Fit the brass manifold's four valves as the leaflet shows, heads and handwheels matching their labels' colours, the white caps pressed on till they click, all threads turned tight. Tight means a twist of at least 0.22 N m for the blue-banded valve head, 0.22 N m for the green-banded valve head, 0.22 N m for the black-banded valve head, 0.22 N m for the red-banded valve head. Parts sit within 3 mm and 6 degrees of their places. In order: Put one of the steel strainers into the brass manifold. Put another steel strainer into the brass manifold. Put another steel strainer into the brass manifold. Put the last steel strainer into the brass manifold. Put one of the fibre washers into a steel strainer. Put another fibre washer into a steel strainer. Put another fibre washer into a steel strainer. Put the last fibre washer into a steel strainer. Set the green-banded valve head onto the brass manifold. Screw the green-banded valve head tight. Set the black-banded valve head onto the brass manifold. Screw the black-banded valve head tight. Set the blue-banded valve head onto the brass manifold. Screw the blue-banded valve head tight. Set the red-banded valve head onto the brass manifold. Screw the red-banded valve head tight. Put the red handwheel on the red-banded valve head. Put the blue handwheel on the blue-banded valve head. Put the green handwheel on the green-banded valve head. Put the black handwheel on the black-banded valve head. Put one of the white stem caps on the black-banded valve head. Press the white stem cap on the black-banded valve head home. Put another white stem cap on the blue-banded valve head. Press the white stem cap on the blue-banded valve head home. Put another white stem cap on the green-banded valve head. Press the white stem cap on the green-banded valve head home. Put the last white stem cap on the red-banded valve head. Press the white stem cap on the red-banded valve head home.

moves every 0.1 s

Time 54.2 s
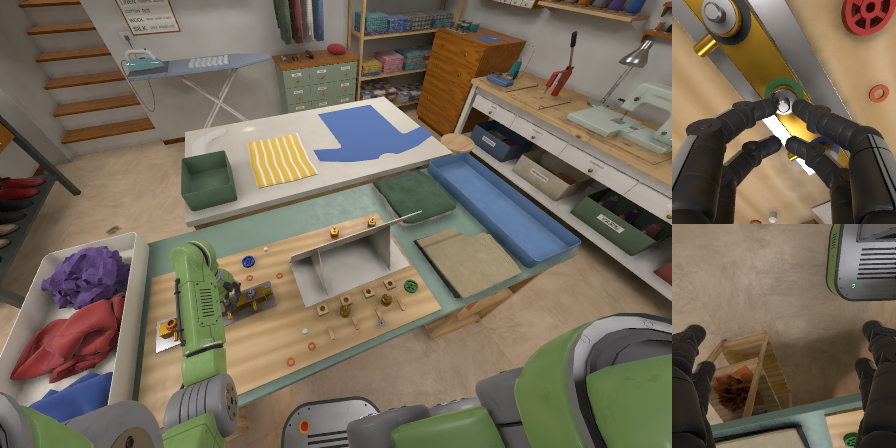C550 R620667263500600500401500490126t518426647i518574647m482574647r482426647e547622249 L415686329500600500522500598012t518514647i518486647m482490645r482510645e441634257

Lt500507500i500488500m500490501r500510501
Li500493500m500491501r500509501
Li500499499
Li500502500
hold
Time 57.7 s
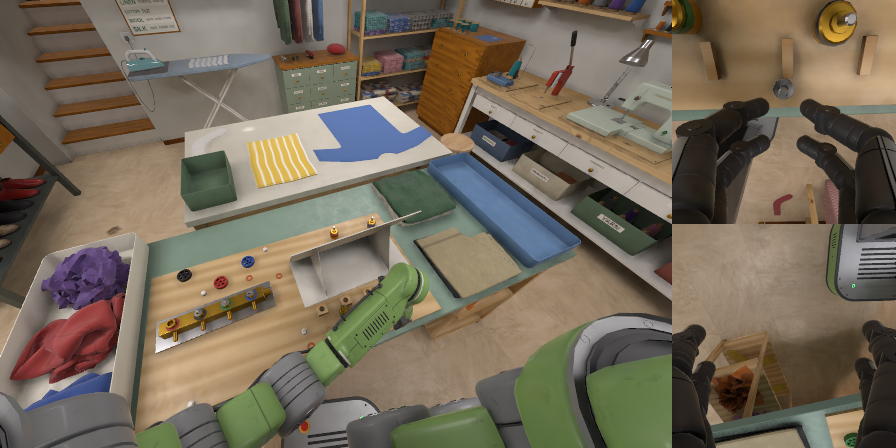C550 R620667263500600500401500490126t518426647i518574647m482574647r482426647e546622248 L537688313499600499595501530025t518521647i518480647m482480647r482520647e478630264

hold
L499507499
L499515499
L499518500
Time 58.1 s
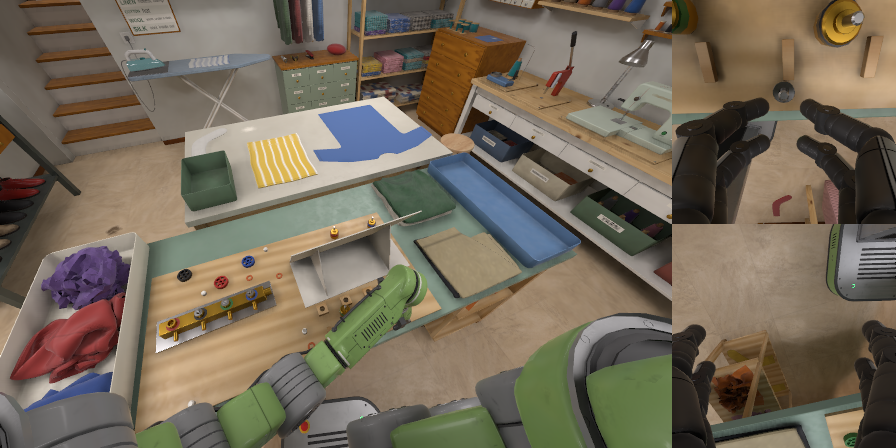C550 R620667263500600500401500490126t518426647i518574647m482574647r482426647e546622249 L537691314500600500595501531025t518521647i518480647m482480647r482520647e478631264

L499516500
L499514499
L499510499501500499500
L499505499
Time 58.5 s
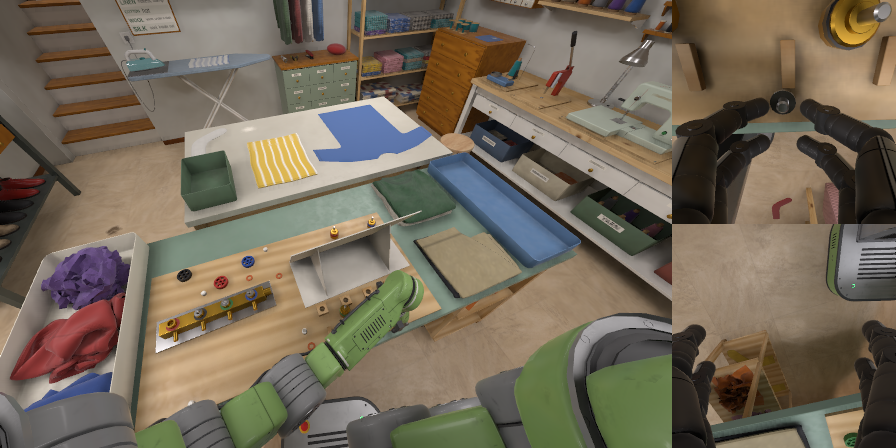C550 R620667263500600500401500490126t518426647i518574647m482574647r482426647e546622248 L537697314500600500595500531025t518521647i518480647m482480647r482520647e478633264

hold
hold
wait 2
Lt500495500i500505500m500505500r500495500
hold
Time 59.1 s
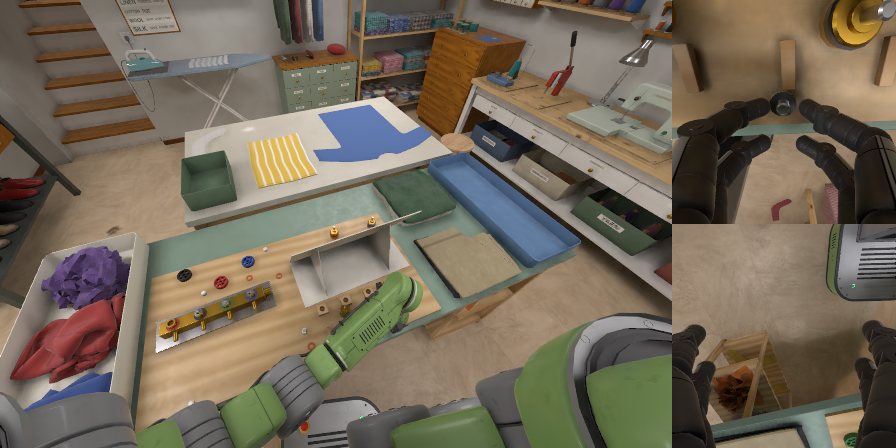C550 R620667263500600500401500490126t518426647i518574647m482574647r482426647e546622249 L537698314500600500595500531021t518518647i518482647m482482647r482518647e478633264

Lt500495500i500505500m500505500r500495500
Lt500495500i500506500m500505500r500495500
Lt500495500i500506500m500505500r500495500
Lt500495500i500506500m500505500r500495500
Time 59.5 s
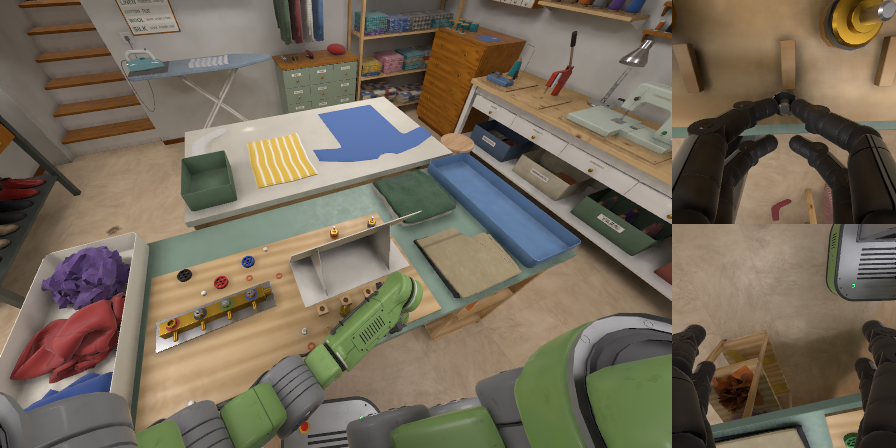C550 R620667263500600500401500490126t518426647i518574647m482574647r482426647e546622249 L537698314500600500595500531009t518512647i518487647m482488647r482512647e478633264

Lt500497500i500506500m500505500r500495500
Lt500500499i500501499m500505500r500495500
Lm500505500r500495500
Lt500497499i500505498m500501499r500499499
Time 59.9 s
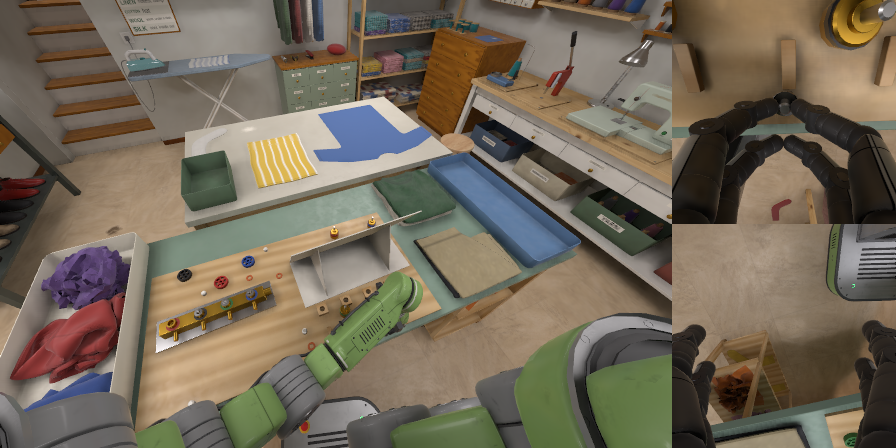C550 R620667263500600500401500490126t518426647i518574647m482574647r482426647e546622249 L537698314500600500595500531009t518513646i518487647m482493647r482507647e478633264

Lt500493498i500510497m500505497r500495497
Lt500492498i500511497m500506497r500494497
Li500512496
Lt500494498
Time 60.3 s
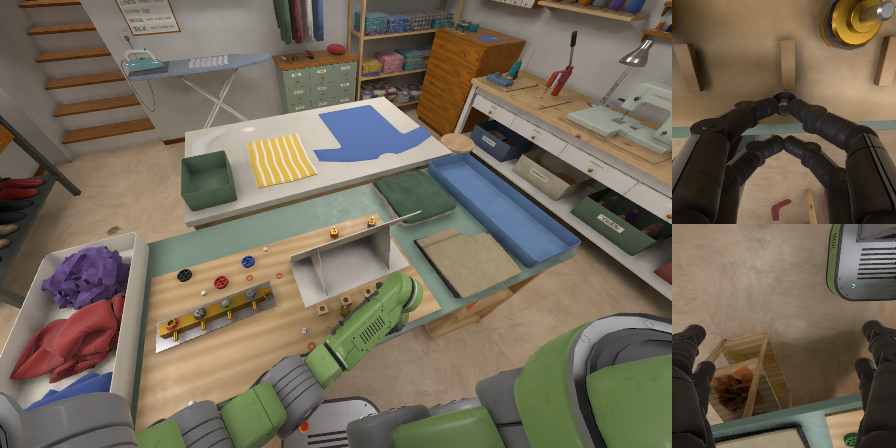C550 R620667263500600500401500490126t518426647i518574647m482574647r482426647e546622249 L537698314500600500595500531007t518511647i518487648m482494646r482506646e478633264

hold
hold
L499492499
L498482499
L495468499500499500500
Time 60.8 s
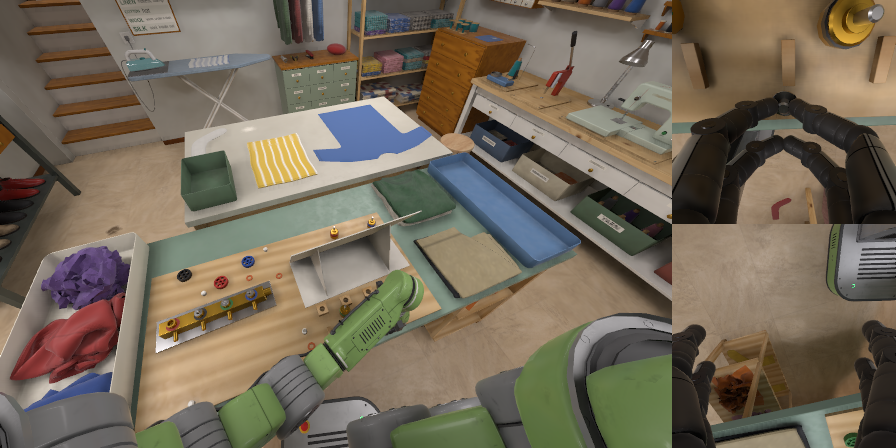C550 R620667263500600500401500490126t518426647i518574647m482574647r482426647e546622248 L537694314500600500595500531007t518511647i518487648m482494646r482506646e478632263

L488460497500497500500
L475464494500496500500
L462475492499495501500
L452487492499495501500
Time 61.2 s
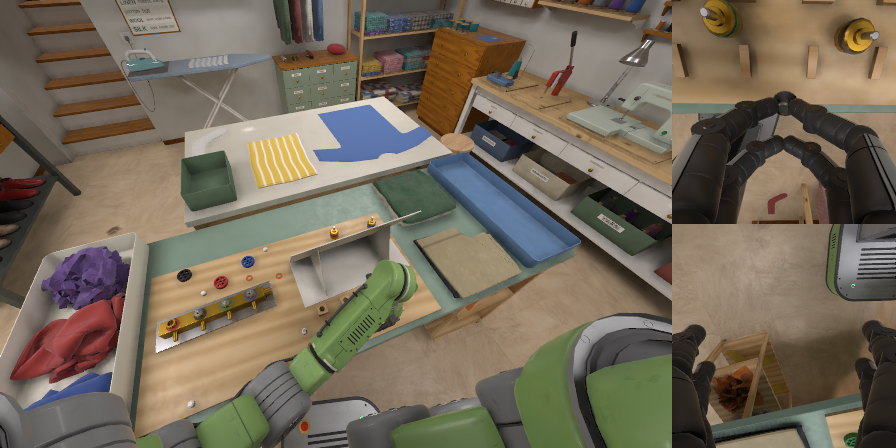C550 R620667263500600500401500490126t518426647i518574647m482574647r482426647e546622249 L527680312501600500593499536007t518511647i518488648m482494646r482506646e471631260

L447494492500495501500
L444499493500495501500
L444500495499495501500
L444500496499495501500
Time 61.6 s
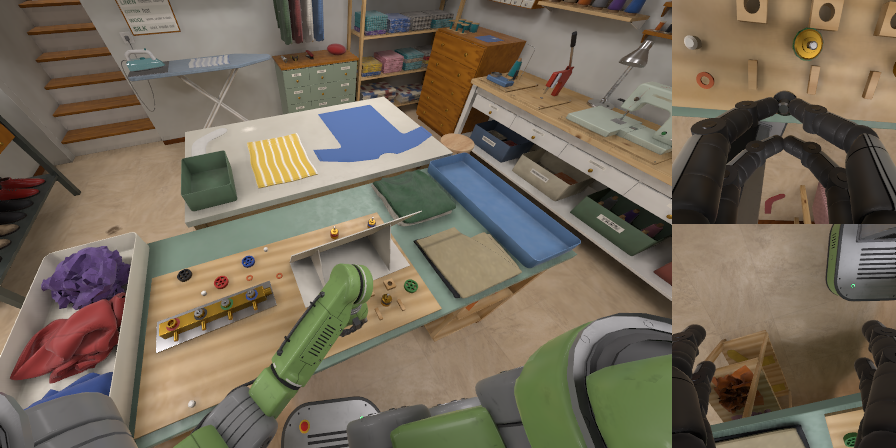C550 R620667263500600500401500490126t518426647i518574647m482574647r482426647e547622249 L504678309501600500590499543007t518511647i518488648m482494646r482506646e457633250

L444501497500495501500
L444501498500495501500
L443501499500495502500
L443500503500495502500
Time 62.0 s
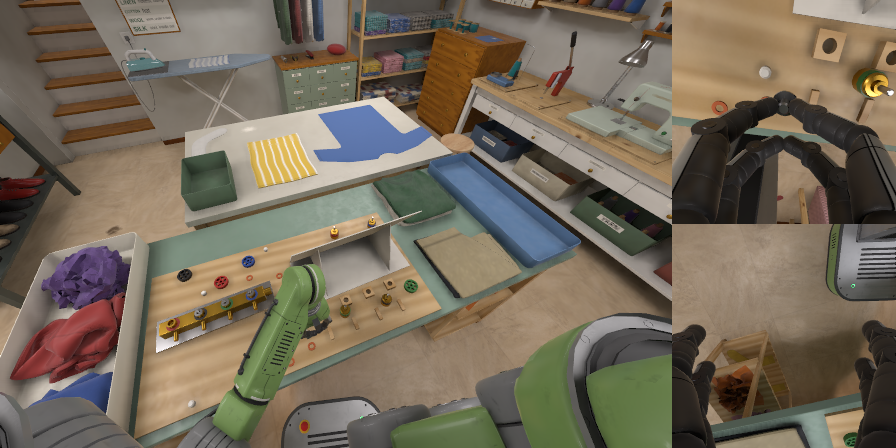C550 R620667263500600500401500490126t518426647i518574647m482574647r482426647e547622249 L480678308501600501587499550007t518511647i518488648m482494646r482506646e449633239

L445500508500496501500
L446500515500496501500
L447501520500495501500
L448501522500495501500
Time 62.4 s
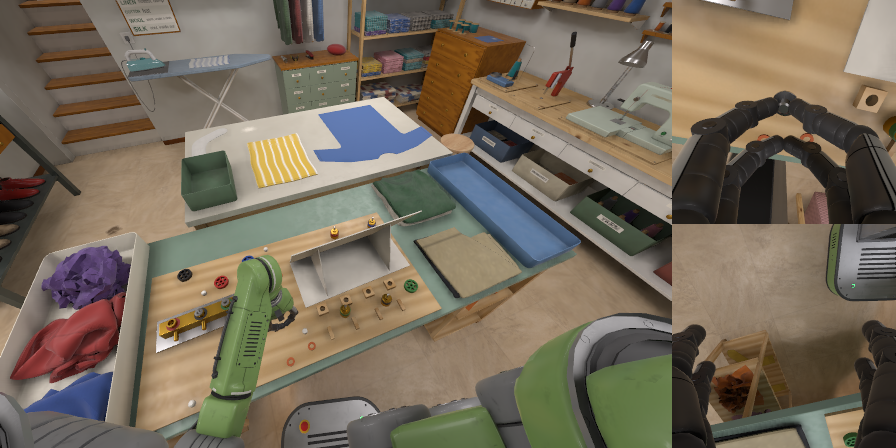C550 R620667263500600500401500490126t518426647i518574647m482574647r482426647e547622249 L457678314502600500583498555007t518511647i518488648m482494646r482506646e448632239

L448500521500495502500
L446500517500495502500
L444500512500495501500
L444499503500495501500
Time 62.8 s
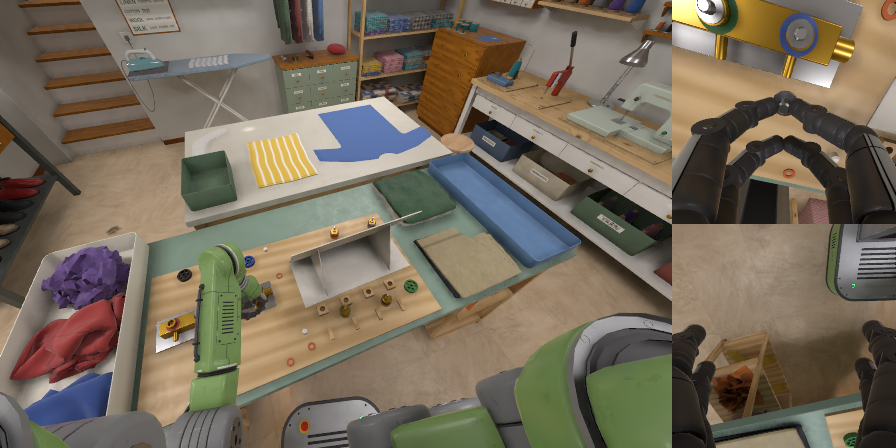C550 R620667263500600500401500490126t518426647i518574647m482574647r482426647e547622249 L434679321501600500579499562007t518511647i518488648m482494646r482506646e447631247

L444499494501495501500
L445500486501495501500
L447500481500495502500
L448499479500495502500
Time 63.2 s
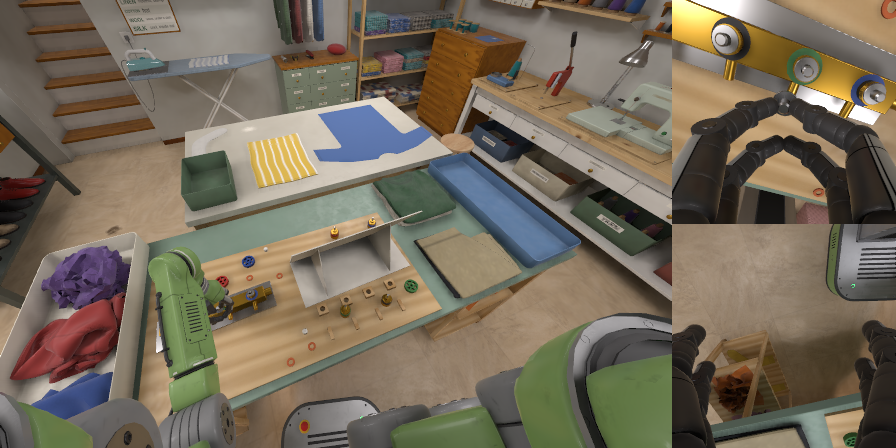C550 R620667263500600500401500490126t518426647i518574647m482574647r482426647e547622249 L411679317501600500574499567007t518511647i518488648m482494646r482506646e443630249

L448500479500495501500
L447500482499495501500
L449500486499495501500
L457500491500497501500
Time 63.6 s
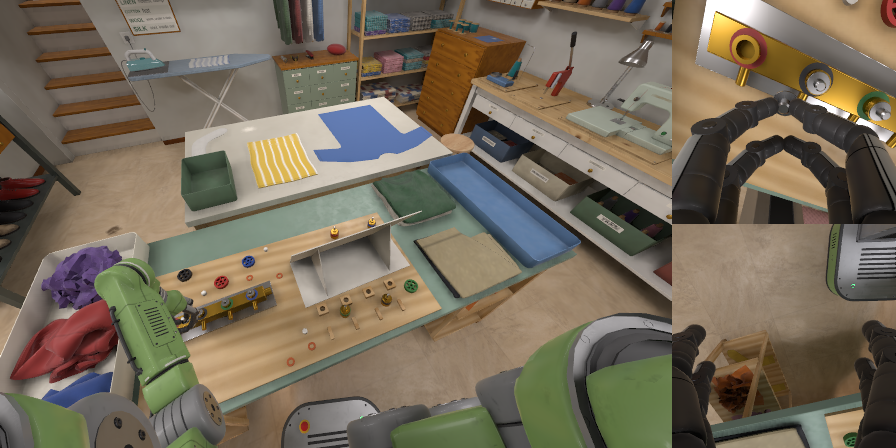C550 R620667263500600500401500490126t518426647i518574647m482574647r482426647e547622249 L388679309501600500569499573007t518511647i518488648m482494646r482506646e437629252

L469500495
L484499498
L495499499500499501500
hold
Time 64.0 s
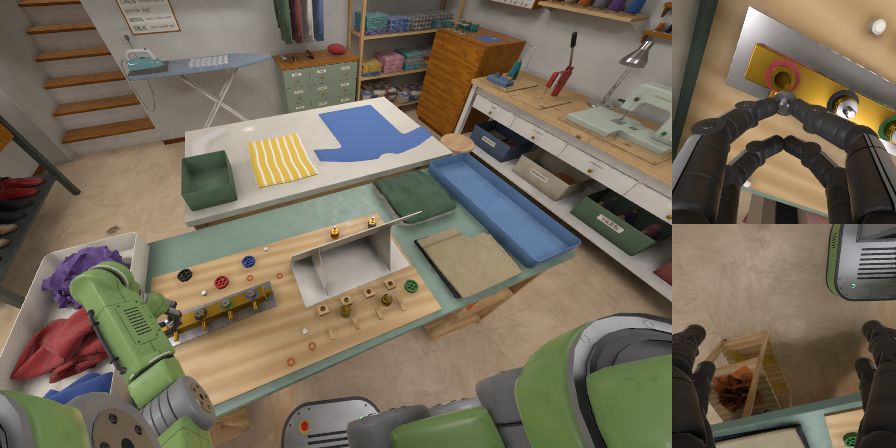C550 R621667263500600500401500490126t518426647i518574647m482574647r482426647e547622249 L380679308501600500568499574007t518511647i518488648m482494646r482506646e433628254

L500499499500500501500
hold
L495501503
L491504506
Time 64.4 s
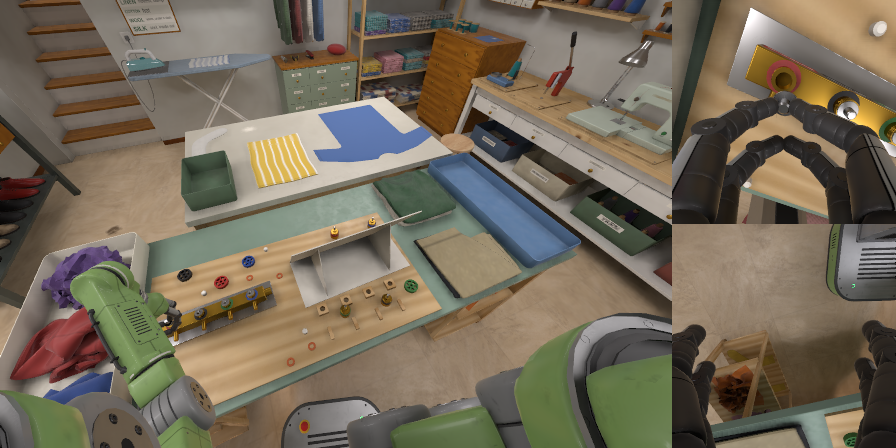C550 R620667263500600500401500490126t518426647i518574647m482574647r482426647e547622249 L379679309500600500568500574007t518511647i518488648m482494646r482506646e432628255

L492506505
L496508502
L499509500
L501508499
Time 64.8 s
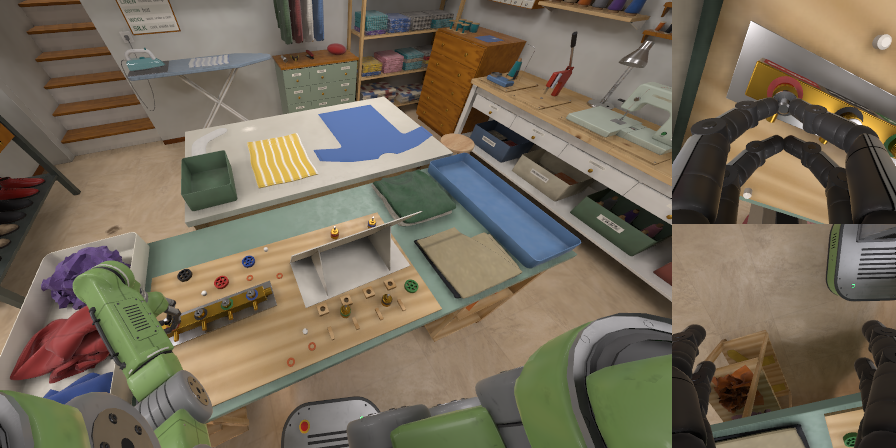C550 R620667263500600500401500490126t518426647i518574647m482574647r482426647e547622248 L377682310500600500568500574007t518511647i518488648m482494646r482506646e431629256

L501508499
L501507499
L500505499
hold
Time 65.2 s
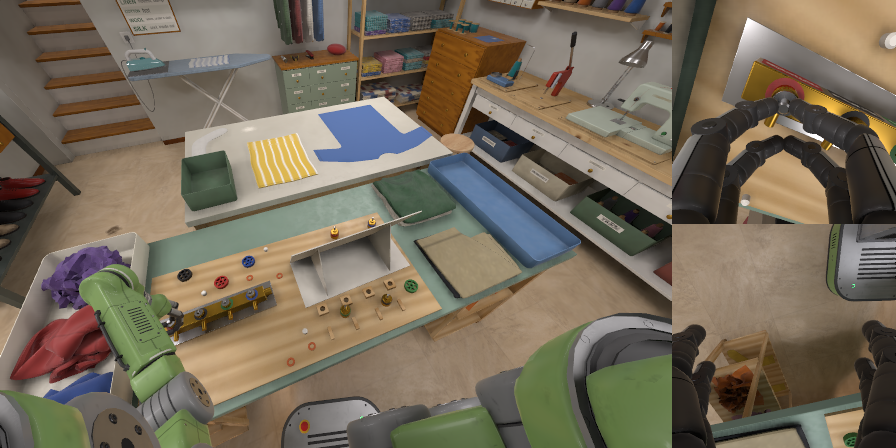C550 R620667263500600500401500490126t518426647i518574647m482574647r482426647e547622249 L377686310500600500568500574007t518511647i518488648m482494646r482506646e431630256

hold
Lt500496498i500509496m500504498r500496498
Lt500499500i500503499m500501500r500499500
Lt500501500i500499500m500499500r500501500
Lt500501500i500498500m500499500r500501500
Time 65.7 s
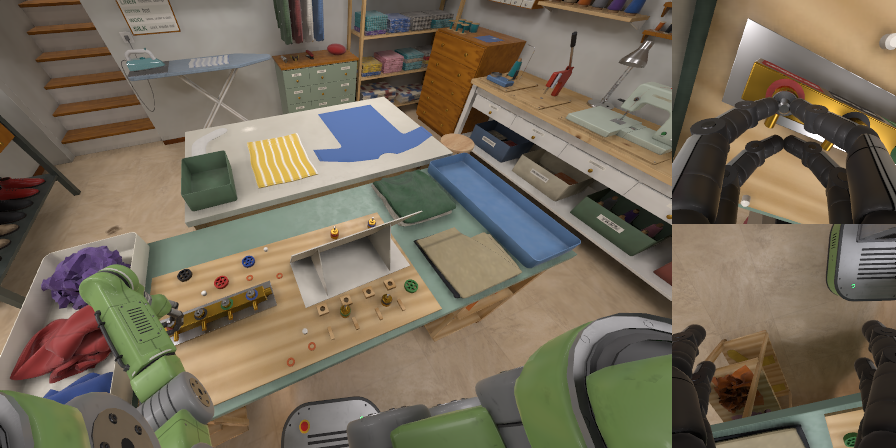C550 R620667263500600500401500490126t518426647i518574647m482574647r482426647e547622249 L377686310500600500568500574009t518512647i518487648m482493646r482507646e431630256

Lt500502500i500498500m500498500r500502500
Lt500502500i500497500m500497500r500503500
Lt500505500i500494500m500493500r500507500
Lt500508499i500493499m500489500r500511500
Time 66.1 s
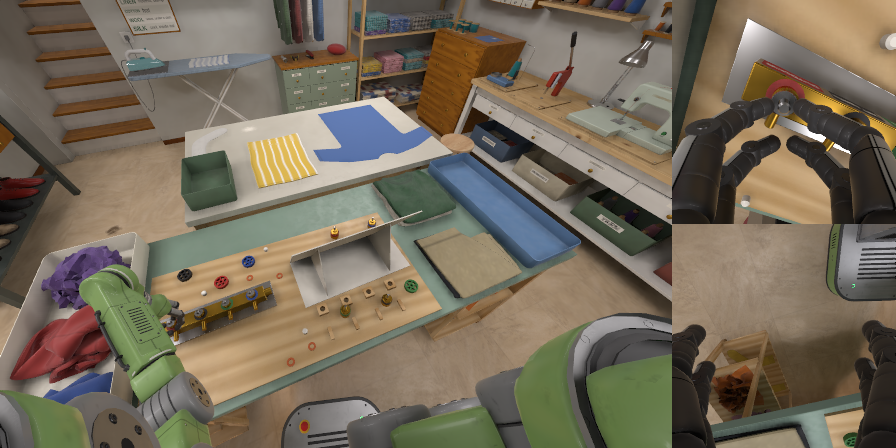C550 R620667263500600500401500490126t518426647i518574647m482574647r482426647e547622249 L377686310500600500568500574017t518516647i518483648m482488646r482512646e431630256

Lt500506500
Lt500503500i500498499
Lm500497501r500503501
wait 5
L501499499
hold
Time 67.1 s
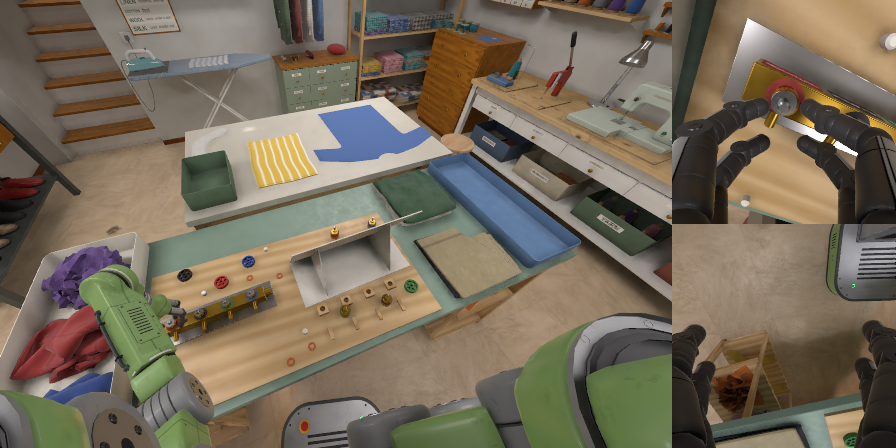C550 R620667263500600500401500490126t518426647i518574647m482574647r482426647e547622249 L377686310500600500568500574025t518521647i518480647m482480647r482520647e431630256

hold
hold
L500493499
L500487499
L500485499
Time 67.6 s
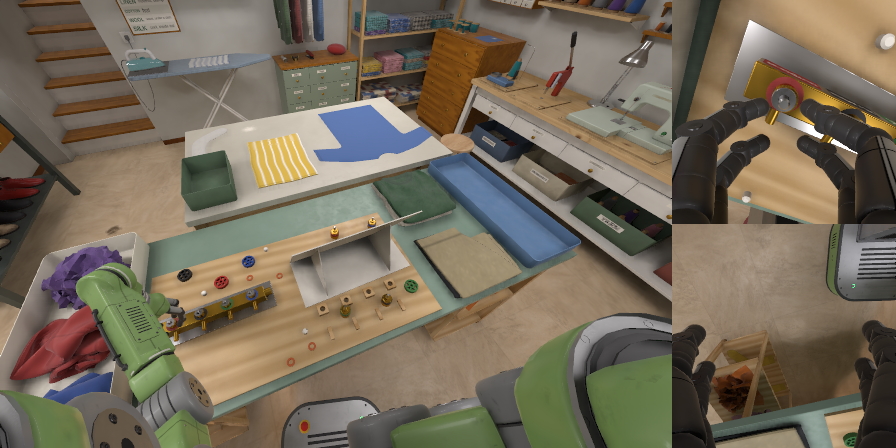C550 R620667263500600500401500490126t518426647i518574647m482574647r482426647e547622249 L377683310500600500568500574025t518521647i518480647m482480647r482520647e431629256

L501487499
L500492499
hold
hold
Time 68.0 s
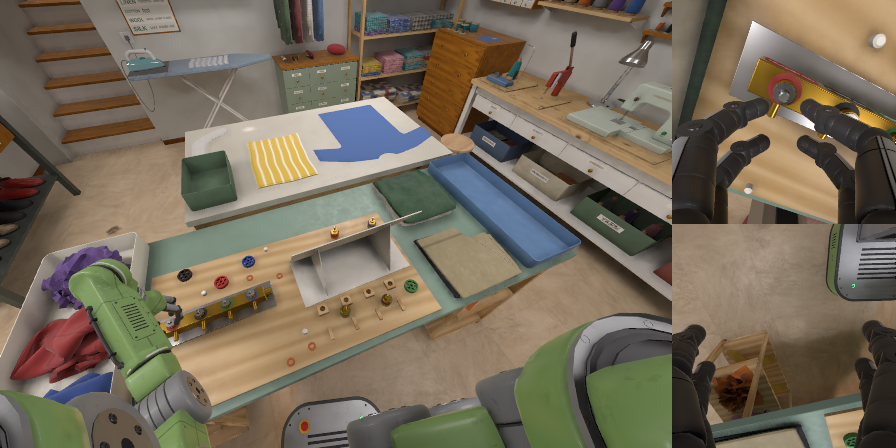C550 R620667263500600500401500490126t518426647i518574647m482574647r482426647e547622249 L377679310500600500568500574025t518521647i518480647m482480647r482520647e431628256

Lm500499500r500501500
Lt500507502i500492502m500492502r500508502
L501499499t500525504i500475504m500475504r500525504
Lt500543502i500462502m500458502r500542502
Lt500543498i500456498m500459498r500541498
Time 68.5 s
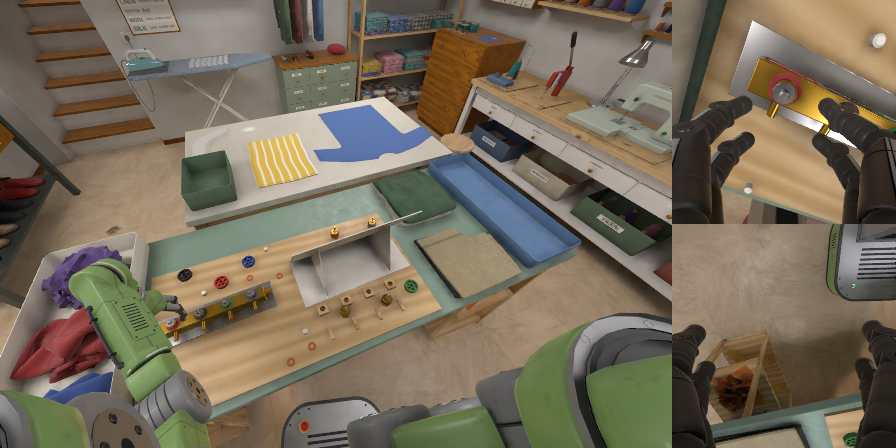C550 R620667263500600500401500490126t518426647i518574647m482574647r482426647e547622249 L377679310500600500568500574071t518545651i518458651m482457651r482543651e431628256

Lt500527496i500468496m500469495r500531495
Lt500514496
hold
hold
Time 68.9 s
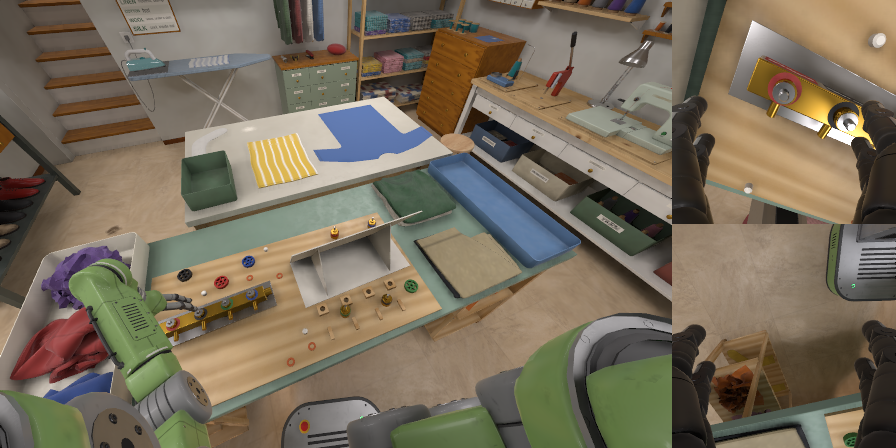C550 R620667263500600500401500490126t518426647i518574647m482574647r482426647e547622249 L377679310500600500568500574126t518574647i518427647m482427647r482573647e431628256

hold
L501496501t500493500i500502500m500503500r500497500
L503492504500499500500t500487500i500508499m500509500r500491500
L506493507500492500500t500488500i500511500m500512500r500488500
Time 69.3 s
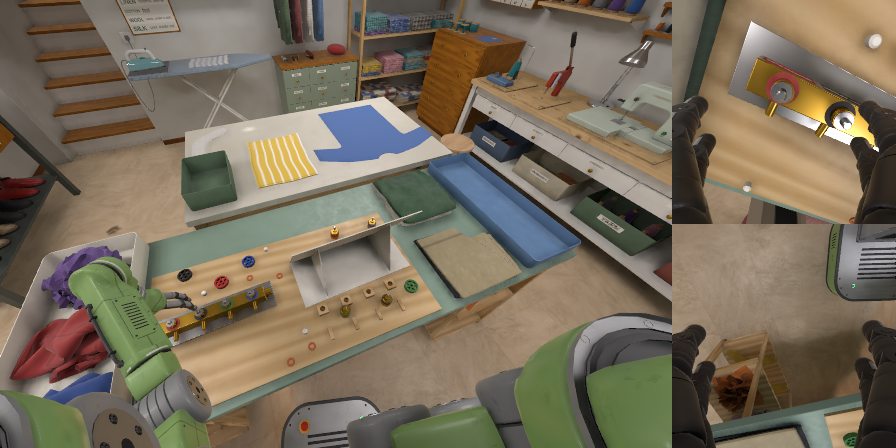C550 R620667263500600500401500490126t518426647i518574647m482574647r482426647e547622249 L378678311500600500567500574122t518568647i518430647m482430647r482570647e431627257

L509495511500485500500t500490500i500510500m500511500r500489500
L512497515500479500500t500494500i500511500m500511500r500489500
L514499517500474500500t500495500i500511500m500511500r500489500
L515501518500472500500t500495500i500510500m500511500r500489500
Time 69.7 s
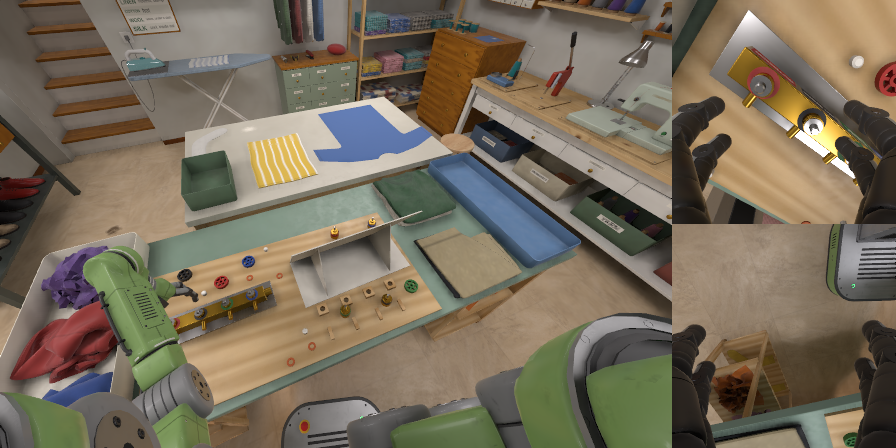C550 R620667263500600500401500490126t518426647i518574647m482574647r482426647e547622249 L383677317500600500542500591097t518557647i518444647m482445647r482555647e431628259

L515502519500472500500t500494500i500511500m500511500r500489500
L515503519501472500500t500493500i500511498m500511495r500489495
L515504518501472500500t500492500i500511494m500512491r500488491
L515504518500472500500t500492499i500512487m500512485r500488485
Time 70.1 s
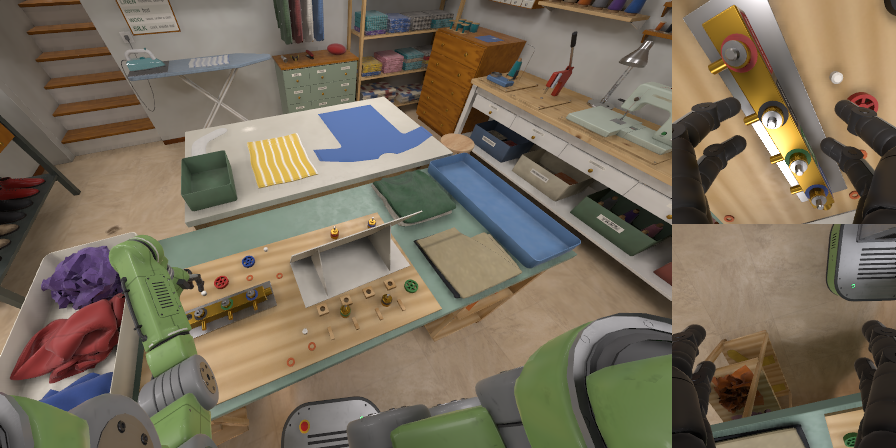C550 R620667263500600500401500490126t518426647i518574647m482574647r482426647e547622249 L389678326500600500500500600075t518549647i518458645m482460642r482540642e432630263

L515503518500471500500t500492495i500512486m500511488r500489488
L515503518501471500500t500492492i500510490m500510493r500490493
L515504518501472500500t500491489i500509495m500503498r500497498
L515504518501472500500t500488488i500502498m500504499r500496499
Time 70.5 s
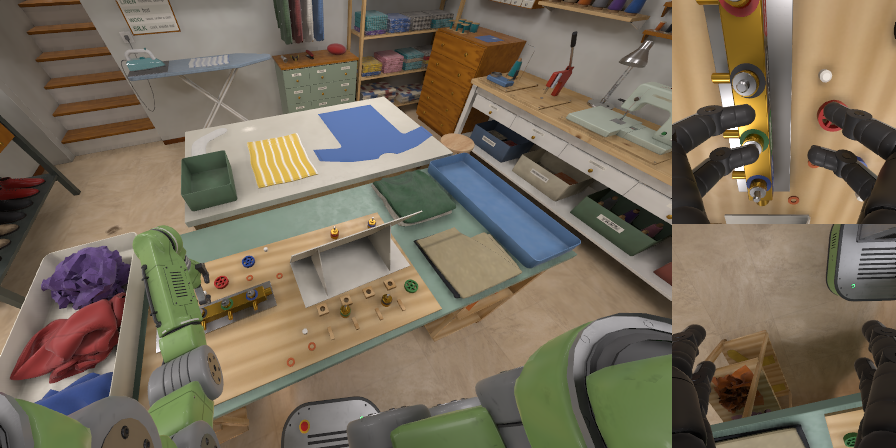C550 R620667263500600500401500490126t518426647i518574647m482574647r482426647e547622249 L396680334500600499458500591050t518538639i518472631m482472631r482528631e432631268

L515504518501471500500t500490492i500504500m500503500r500497500
L515505518501472500500t500492496
L515505518500472500500t500498502i500501500m500501500r500499500
L515505518500471500500t500502502i500507497m500507497r500493497
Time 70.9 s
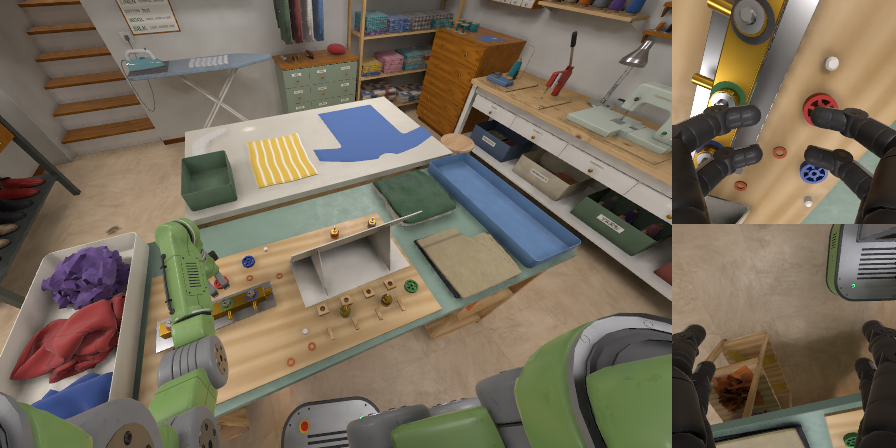C550 R620667263500600500401500490126t518426647i518574647m482574647r482426647e547622249 L402683343499600499424500565036t518527631i518475631m482475631r482525631e433632274

L515505518501471500500t500498499i500501500m500501500r500499500
L514505517501472500500
L514506517501472499500
L515507518501472500500
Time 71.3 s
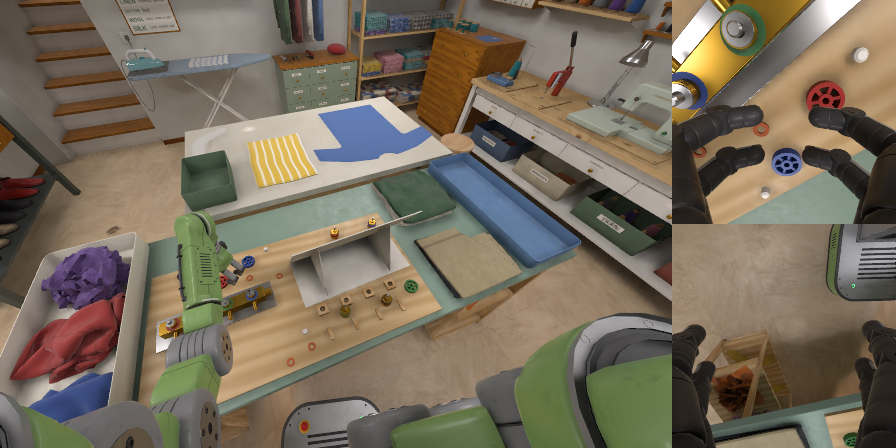C550 R620667263500600500401500490126t518426647i518574647m482574647r482426647e547622248 L408685351500600499404500527033t518525631i518476631m482476631r482524631e434632279

L515507518501471500500t500499500i500499500
L514507517501472500500
L513508516501473500500
L511508514501478500500
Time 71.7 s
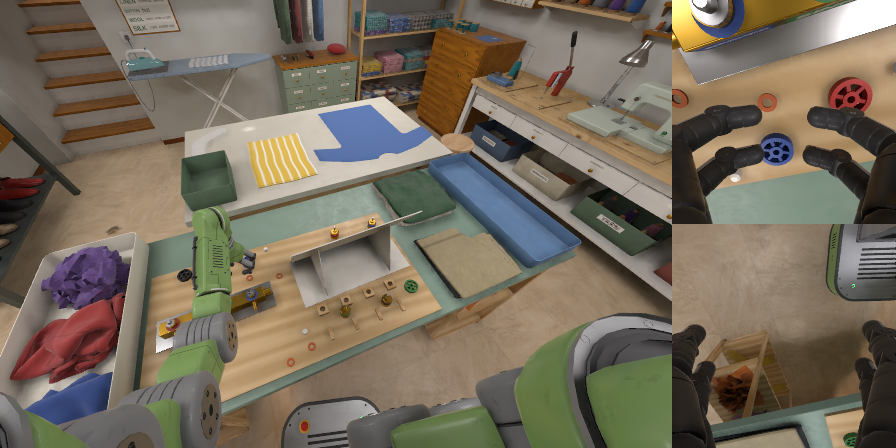C550 R620667263500600500401500490126t518426647i518574647m482574647r482426647e547622248 L415689359500600499401500484033t518524631i518476631m482476631r482524631e435630285

L509509511500484500500
L506509507501491500500
L504508503501497500500
L502505501
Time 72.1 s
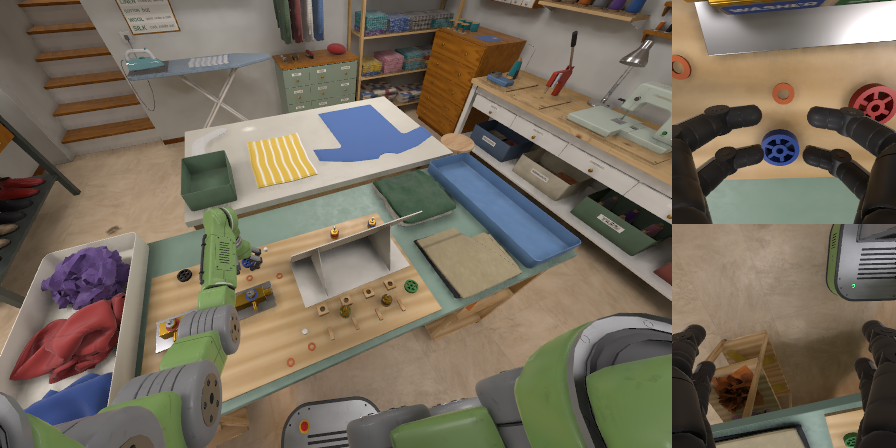C550 R620667263500600500401500490126t518426647i518574647m482574647r482426647e547622248 L418693363500600499405500469033t518524631i518475631m482476631r482524631e436629288

hold
hold
hold
L499508499
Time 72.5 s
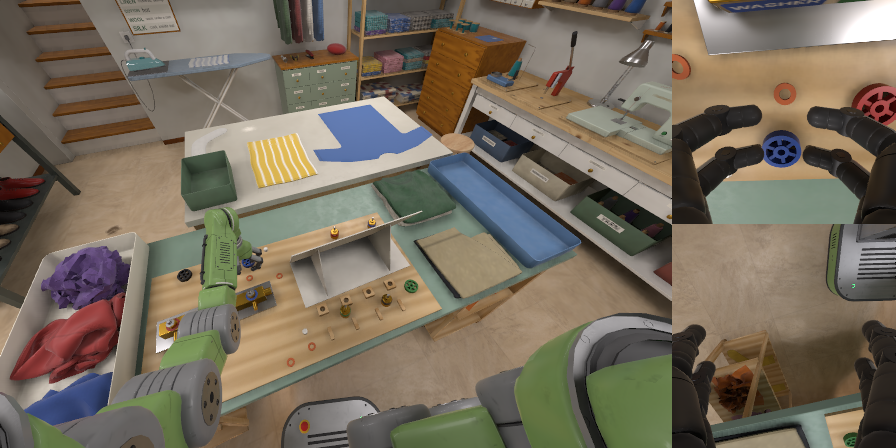C550 R620667263500600500401500490126t518426647i518574647m482574647r482426647e547622248 L418694363500600500405500469033t518524631i518475631m482476631r482524631e436629288

L499517499
L499520499
L500519499
L500516499
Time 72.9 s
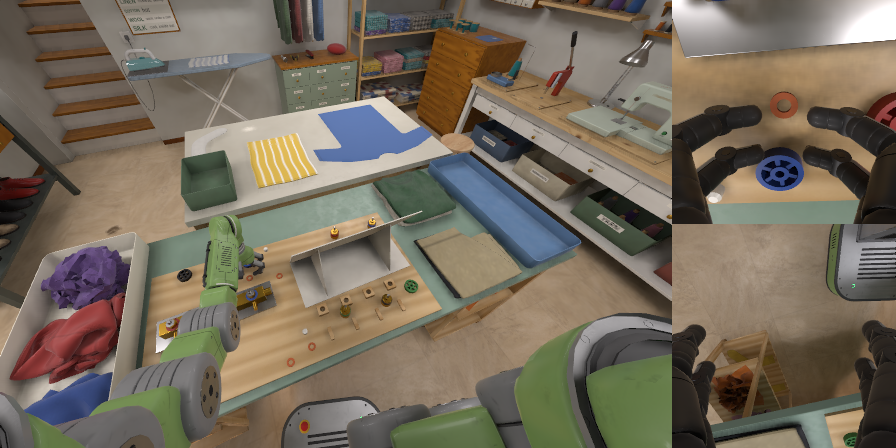C550 R620667263500600500401500490126t518426647i518574647m482574647r482426647e547622248 L418703363500600499405500470033t518524631i518475631m482476631r482524631e436629289

L500512498
L500506498
L500501499
hold
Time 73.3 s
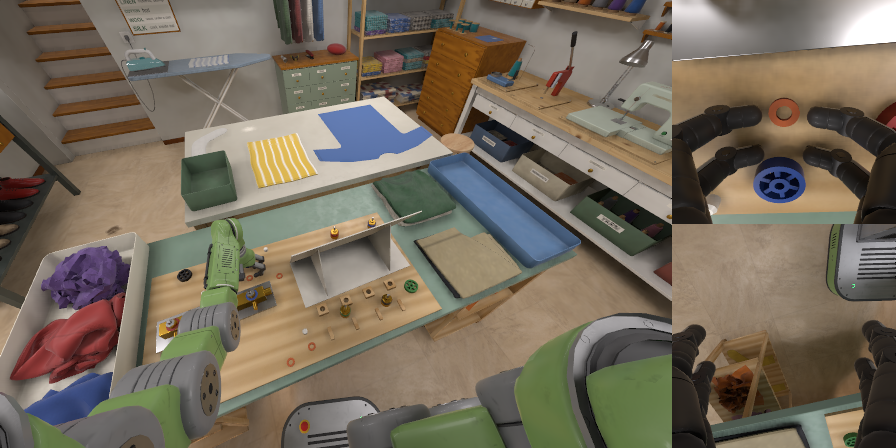C550 R620667263500600500401500490126t518426647i518574647m482574647r482426647e547622248 L417705363500600500405500469033t518524631i518476631m482476631r482524631e436629290

Lm500499500
Lt500497500i500503500m500503500r500497500
Lt500495500i500505500m500505500r500495500
hold
Lt500497500i500505500m500505500r500495500
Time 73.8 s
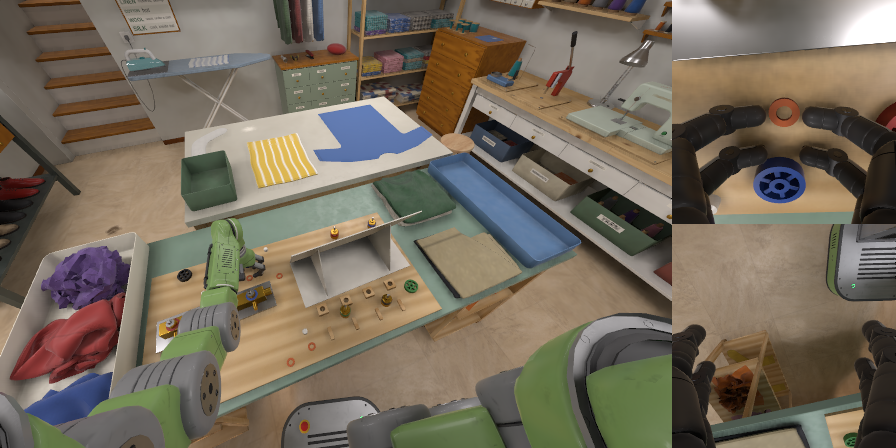C550 R620667263500600500401500490126t518426647i518574647m482574647r482426647e547622248 L417705363500600500405500469025t518520631i518479630m482480630r482520631e436629289

Lt500498500i500505500m500505500r500495500
Lt500498500i500505500m500505500r500495500
Lt500497500i500505500m500505500r500495500
Lt500501500i500500501m500505500r500495500
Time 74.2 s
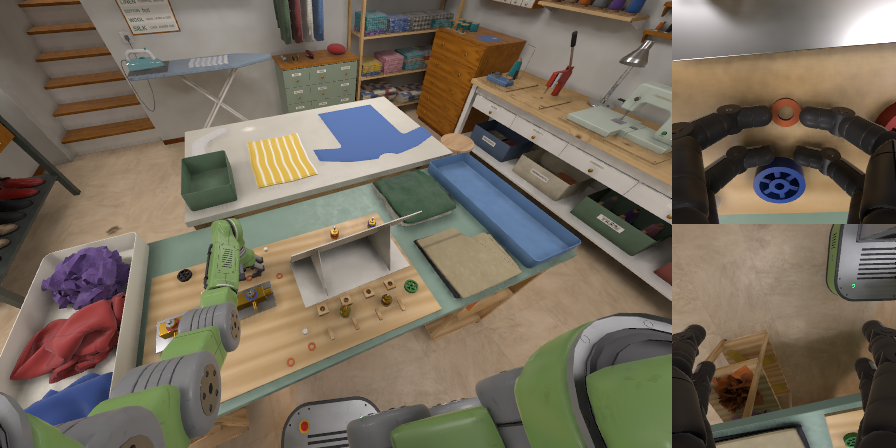C550 R620667263500600500401500490126t518426647i518574647m482574647r482426647e547622248 L417705363500600500405500469019t518518631i518483631m482485630r482515631e436629289

Lm500505500r500495500
Lm500505500r500495500
Li500499500m500505500r500495500
Lm500505500r500495500
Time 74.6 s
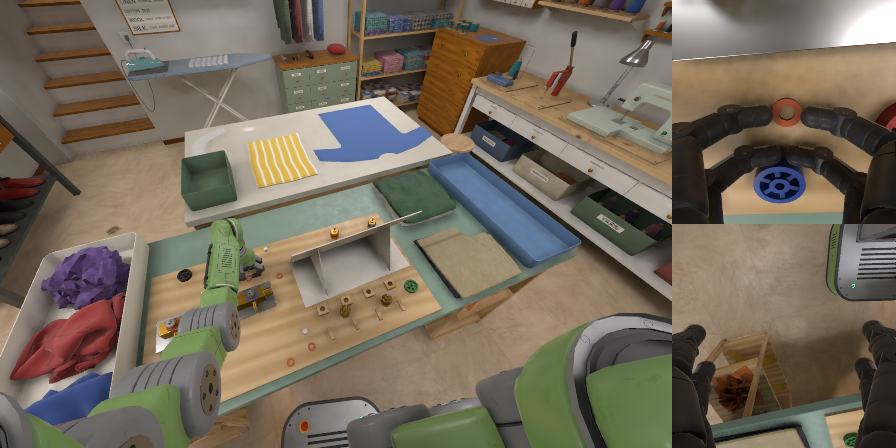C550 R620667263500600500401500490126t518426647i518574647m482574647r482426647e547622248 L417705363500600500405500469020t518520631i518484631m482491631r482509631e436629290

Lm500505500r500495500
Lt500496499i500503499m500502499r500498499
Lt500493498i500507497m500504497r500495497
Li500507497
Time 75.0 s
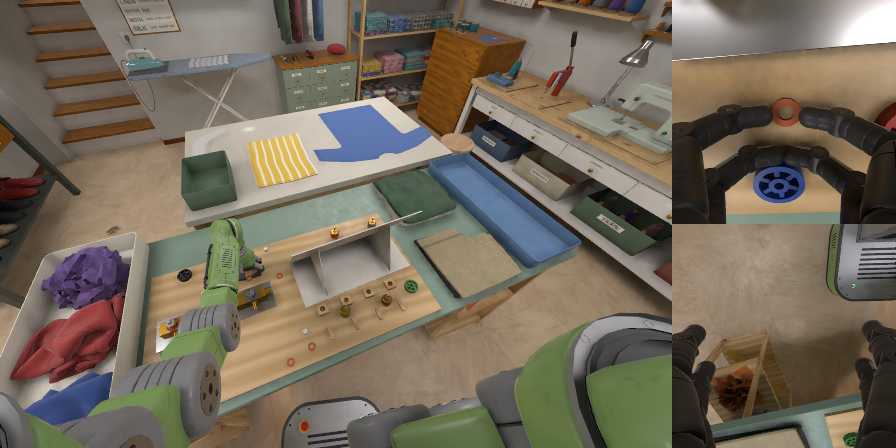C550 R620667263500600500401500490126t518426647i518574647m482574647r482426647e547622248 L417705363500600500405500469018t518518630i518484630m482494630r482507630e436629289

Lm500504497
hold
Lm500504498
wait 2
L500497499
L500492499
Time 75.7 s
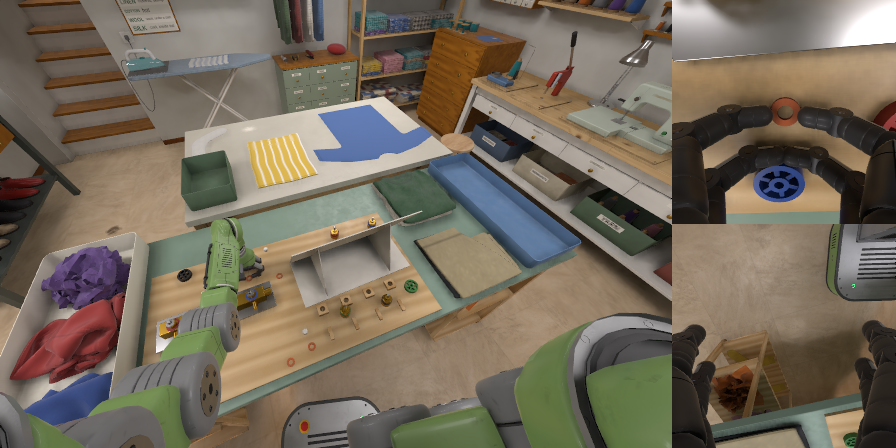C550 R620667263500600500401500490126t518426647i518574647m482574647r482426647e547622248 L417705363500600499405500469018t518517631i518484631m482494630r482506630e436629289

L501484497
L504478493
L508473484
L512469475
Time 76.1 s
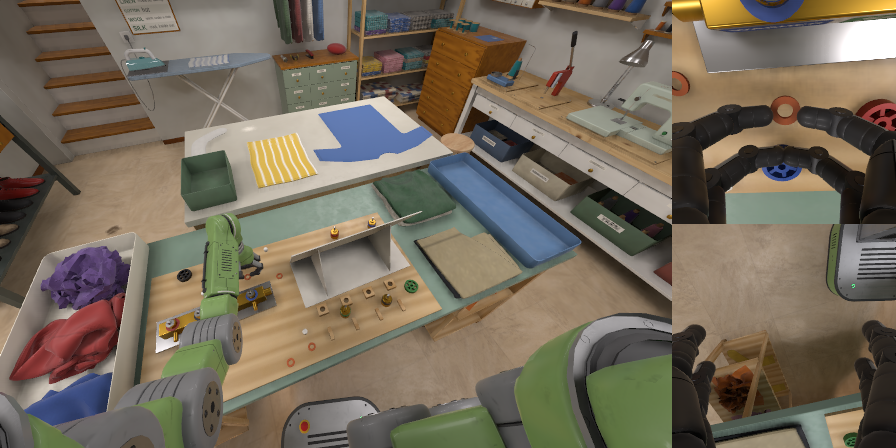C550 R620667263500600500401500490126t518426647i518574647m482574647r482426647e547622248 L420694358500600500405500469017t518517631i518484631m482494630r482506630e437632284

L515469470
L515472470
L511479476
L508486483
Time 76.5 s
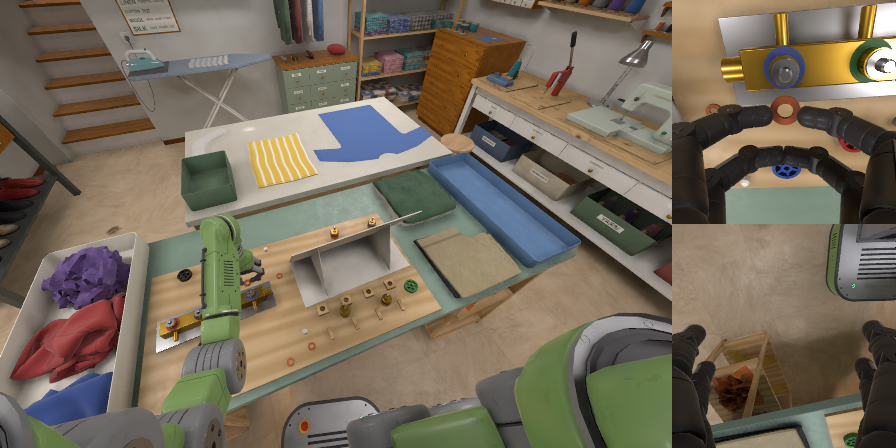C550 R620667263500600500401500490126t518426647i518574647m482574647r482426647e547622249 L425684348499600501405500469017t518517631i518484631m482494630r482506630e441636274

L504493491
hold
hold
hold
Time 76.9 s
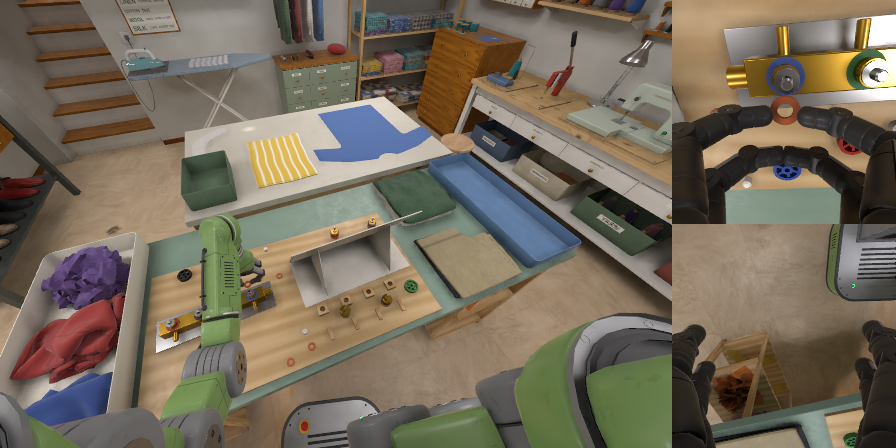C550 R620667263500600500401500490126t518426647i518574647m482574647r482426647e547622248 L426683346500600500405500469017t518517631i518484631m482494630r482506630e441636272

L502503491
L503506485
L502509489
L501511495
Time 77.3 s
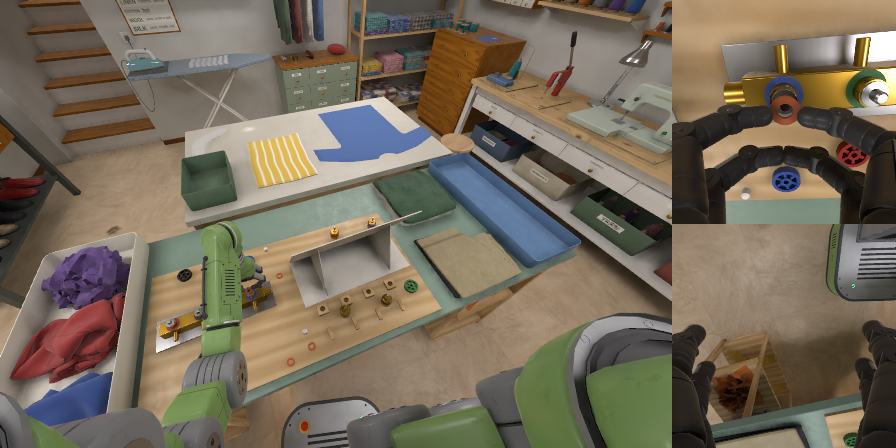C550 R620667263500600500401500490126t518426647i518574647m482574647r482426647e547622249 L427686342500600500405500470017t518517631i518484631m482494630r482506630e442638269

L500512499
L500511500
L500506500
hold
